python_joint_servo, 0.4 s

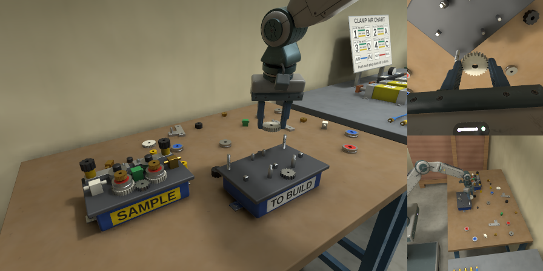R joints -43 51 -32 76 20 53 47, 656 234 136, 15 -10 -98, 59 81 1, 45. Torso joints 533. Base. Camera 269 639 359, 80 -43 -42, -49 -87 -5
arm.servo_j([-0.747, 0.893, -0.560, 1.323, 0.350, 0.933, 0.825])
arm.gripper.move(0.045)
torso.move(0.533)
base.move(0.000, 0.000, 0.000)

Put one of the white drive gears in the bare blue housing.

arm.servo_j([-0.970, 0.808, -0.679, 1.567, 0.380, 0.915, 1.243])
arm.gripper.move(0.035)
